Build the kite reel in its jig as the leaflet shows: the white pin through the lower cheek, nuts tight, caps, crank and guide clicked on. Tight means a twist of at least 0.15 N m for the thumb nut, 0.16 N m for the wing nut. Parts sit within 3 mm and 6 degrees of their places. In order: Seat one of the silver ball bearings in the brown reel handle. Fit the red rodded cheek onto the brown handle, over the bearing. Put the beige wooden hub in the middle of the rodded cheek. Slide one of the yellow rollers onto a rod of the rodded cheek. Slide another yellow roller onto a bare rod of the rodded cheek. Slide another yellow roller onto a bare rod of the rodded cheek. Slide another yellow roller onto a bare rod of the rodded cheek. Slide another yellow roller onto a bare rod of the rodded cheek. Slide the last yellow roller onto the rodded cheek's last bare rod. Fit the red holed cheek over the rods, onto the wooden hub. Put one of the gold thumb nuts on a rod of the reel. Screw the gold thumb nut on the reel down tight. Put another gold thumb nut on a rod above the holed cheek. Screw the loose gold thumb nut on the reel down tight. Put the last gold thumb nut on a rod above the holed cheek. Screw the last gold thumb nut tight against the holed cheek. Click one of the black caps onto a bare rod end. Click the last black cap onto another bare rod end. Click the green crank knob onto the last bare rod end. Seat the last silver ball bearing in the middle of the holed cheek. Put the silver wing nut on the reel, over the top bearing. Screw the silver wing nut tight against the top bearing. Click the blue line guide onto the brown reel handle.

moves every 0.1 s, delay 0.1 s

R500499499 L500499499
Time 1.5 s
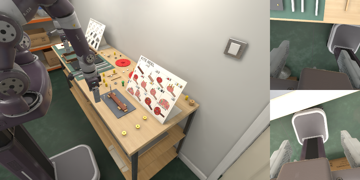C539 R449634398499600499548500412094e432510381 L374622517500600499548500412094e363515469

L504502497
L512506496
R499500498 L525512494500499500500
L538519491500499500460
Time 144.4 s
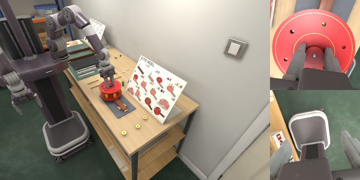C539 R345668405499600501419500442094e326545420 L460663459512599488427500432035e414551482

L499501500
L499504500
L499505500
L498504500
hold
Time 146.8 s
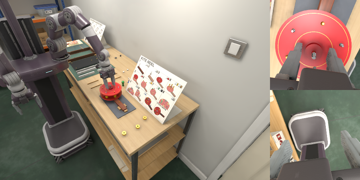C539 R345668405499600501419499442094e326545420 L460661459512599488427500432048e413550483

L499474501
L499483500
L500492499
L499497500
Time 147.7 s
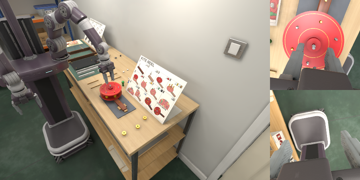C539 R345667405499600500419499442094e326545419 L460653458512599488427500432041e410545483

B526495501
B536493501
B545491501
B552489501
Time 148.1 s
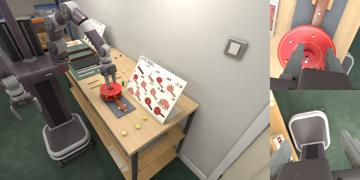C539 R352667391499600500419499442094e332545405 L467653445512599488427500432041e416545470

B558488501
B561488501
B563488502
B562488502
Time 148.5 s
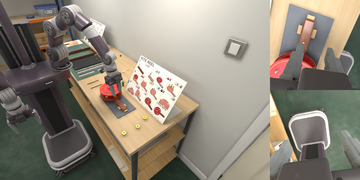C539 R362668370499600501419500441094e341545387 L476653424512599488427500431041e424545452

B560488501
B556489501
B550490501
B541492501
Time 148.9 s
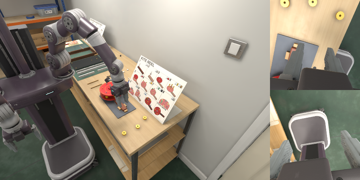C539 R373668346499600501419500441094e352544363 L488653400512599488428500431041e435545428

B532493501
B522495500
B512498500
hold
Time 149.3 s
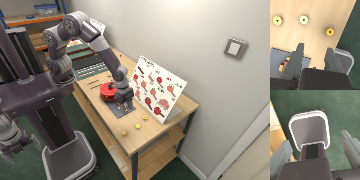C539 R379668334499600501419500441094e359544349 L493653389512599488428500431041e442545414

hold
hold
hold
hold
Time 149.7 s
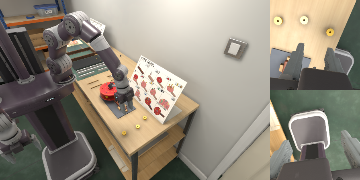C539 R379668335499600500419499441094e359545349 L493653389512599488428500431041e442545414

hold
hold
L499500501
L504505500501497501500
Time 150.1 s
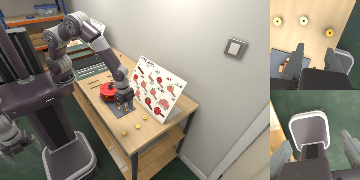C539 R379668335499600501419500441094e359545349 L493653389512599488428500431041e442545414

L511513499502493502500
L521524499504485505500
L528533499505478507500
L526534499505478507500
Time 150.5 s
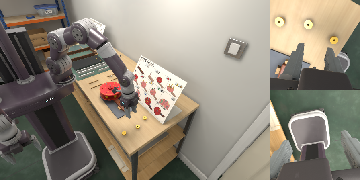C539 R379668334499600501419500441094e359545349 L502663389506600495444499417041e453556410

L520530500504483505500
L511522500502489503500
L504513500
L500505500500498499500
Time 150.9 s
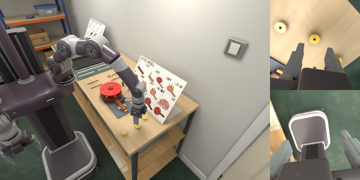C539 R379668335499600501419500441094e359544349 L508673388499600500459500409041e460567407

L499501500
hold
hold
L499507501
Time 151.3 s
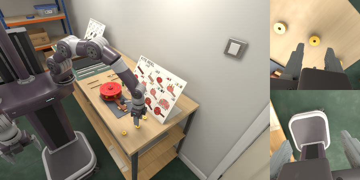C539 R379668335499600501419500441094e359545349 L508675388500600500460500408041e461569407

L498515502
L498523501
L498527501
L499522501500501500500
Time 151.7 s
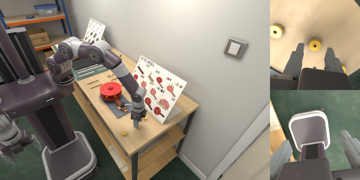C539 R379668335499600501419500441094e359545349 L508684389500600500460500408041e464575406

L499513500
L499505500
hold
hold
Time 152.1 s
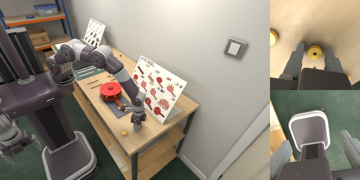C539 R379668335499600501419500441094e359545349 L508688389500600500459500409041e465578406

L499499500500500500460
L499499500
hold
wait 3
L499490500
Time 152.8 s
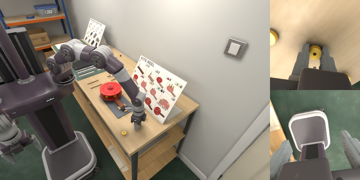C539 R379668335499600501419500441094e359545349 L508688389500600500459500409023e465579406

L498479501500498500500
L495466507500493500500
L492458515500486500500
L486466528500476500500
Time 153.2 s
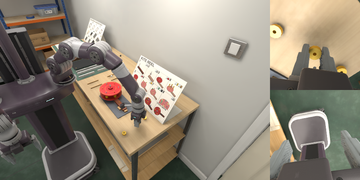C539 R379668334499600501419499441094e359545349 L507680390500600500463500407023e462572407

L481481538500468501500
L480489541500464501500
L481491539500464501500
L482491537501464501500
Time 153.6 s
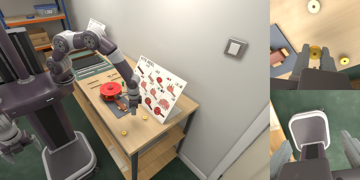C539 R379668335499600501419499441094e359545349 L501670404501600499506499400023e457559416

L482492535501464501500
L483492534500464500500
L483492534500464500500
L483492533501464501500
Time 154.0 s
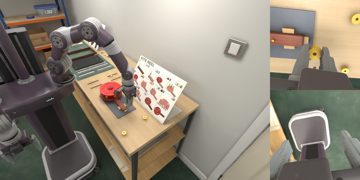C539 R379668335499600501419500441094e359545349 L493666421501600499562499422023e451551427

L483492533501464501500
L483492534500464500500
L483492534500464500500
L482491535500463501500
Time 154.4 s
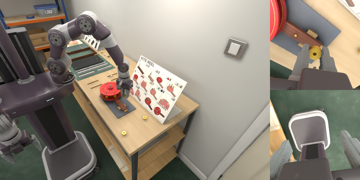C539 R379668335499600501419500441094e359545349 L486663435500600499594499466023e446547435

L482491536501464501500
L481491539501464501500
L480491540501465500500
L481493537501470500500
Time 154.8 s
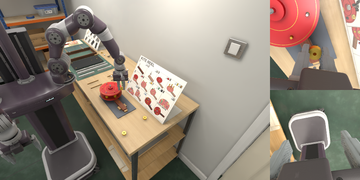C539 R379668335499600501419500441094e359545349 L478660451500600499598500519023e440543444

L483497532501476501500
L488502521500484501500
L494506511500491500500
L498505504
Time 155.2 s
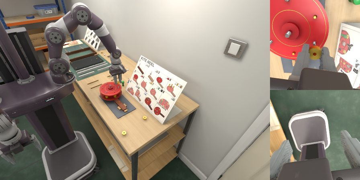C539 R379668335499600501419500441094e359545349 L473659462500600499588501547023e438543448

hold
L499499500501500500500
hold
hold
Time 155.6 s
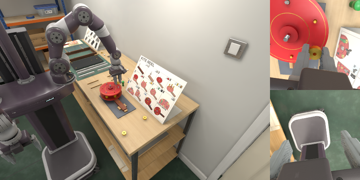C539 R379668335499600501419500441094e359545349 L472660463500600500587500550023e438544449

L500504495
L501509492
L500508494
L500506498
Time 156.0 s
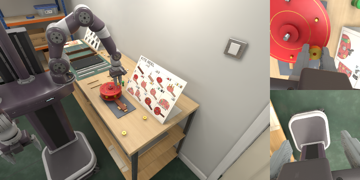C539 R379668335499600500419499441094e359545349 L473663461499600500587500550023e440546448

L499507499
L498508500
L499505500
hold
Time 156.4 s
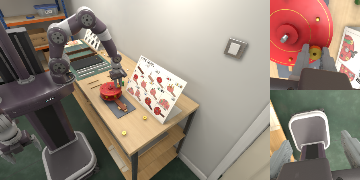C539 R379668335499600501419500441094e359545349 L473666461500600500587500550023e442547449

hold
L499500500499523499500
L499500500499547499500
L499500500500555500500
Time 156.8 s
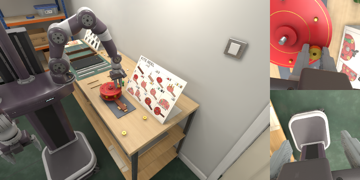C539 R379668335499600501419500441094e359545349 L473666461500600499596500528023e442548449

L499500500501556500500
L498500500501557499500
L498500500500556499500
L499500500500556500500
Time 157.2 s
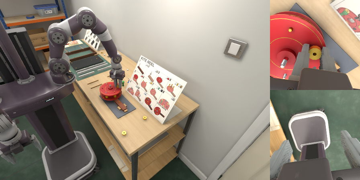C539 R379668335499600501419500441094e359545349 L473666461500600500585500447023e442547449

L499500500501557500500
L499500500501557500500
L498500501500556499500
L498500501500556499500
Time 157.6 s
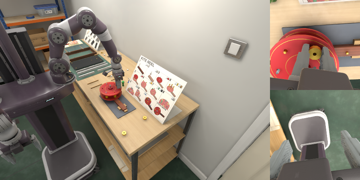C539 R379668335499600501419500441094e359545349 L473667461500600499517500401023e442548449

L499500500501556499500
L499500500501556500500
L499500500501556500500
L499500500501557499500
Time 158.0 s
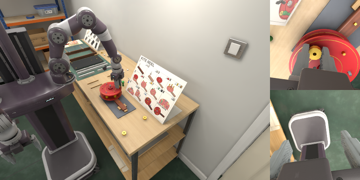C539 R379668335499600501419500441094e359545349 L473667461500600499446499416023e442548449

L499500500501557499500
L499500501500556499500
L499500501500556499500
L499500500501556499500
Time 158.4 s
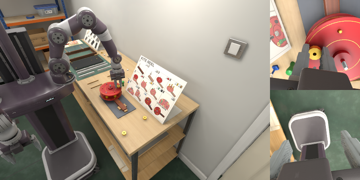C539 R379668335499600501419500441094e359545349 L473667461499600499400499495023e442548450

L499501500501556499500
L499501500500556499500
L499500500500553499500
L499500500500533499500
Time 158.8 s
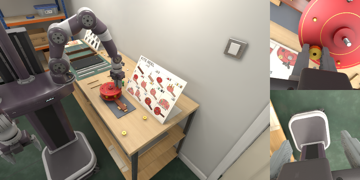C539 R379668335499600501419500441094e359545349 L473667461499600499423500564023e442548449

L499500500500512499500
hold
hold
L499500500500500499514
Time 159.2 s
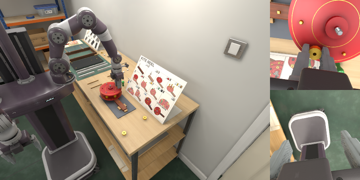C539 R379668335499600501419500441094e359545349 L473667461499600499445500583023e442548449

L499500500500500499512
hold
hold
L499499500500496500500
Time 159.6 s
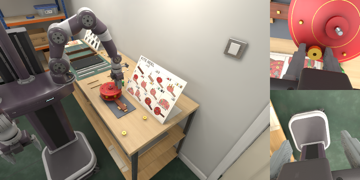C539 R379668335499600501419499441094e359545349 L473667461500600499445501584035e442548449

L499499500500476500500
L499499500500455500500
L499499500500446500500
L498499500500445500500
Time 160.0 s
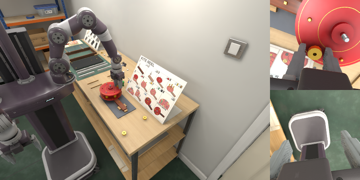C539 R379668335499600501419499441094e359545349 L473667461500600499414500550035e442548449

L498499500500445500500
L499499500500444500500
L500499500500444500500
L500499500500445500500
